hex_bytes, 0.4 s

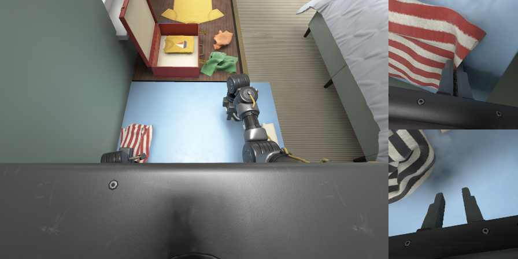R 181 731 407, 0 99 -17, -9 -17 -98, 30. L -311 789 184, -7 97 25, -3 25 -97, 3. Base. Head 0 66. Camera 1618, 0 91 41, 100 0 0

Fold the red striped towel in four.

800800800800800800BB07FF8137F8800800800D12800800800800800
